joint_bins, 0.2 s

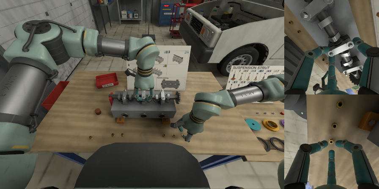R joints 99 49 -121 141 -130 83 -92, 319 -217 893, 0 0 -100, 95 -32 0, 24, tips 0 -20 147, 17 10 147, -17 10 147. L joints 105 11 -104 97 -105 95 54, 456 -9 1006, -1 2 -100, 100 -3 -1, 49, tips 0 67 147, 13 -7 148, -14 -7 148. Torso joints 385. Base. Head 0 48. Camera 105 -2 1418, 67 0 -74, 0 -100 0

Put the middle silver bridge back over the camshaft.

128 128 128 128 128 128 128 43 128 128 128 128 128 128 128 128 128 127 128 127 128 127 127 129 62 128 128 128 128 128 128 128 128 128 128 128 128 128 128 128
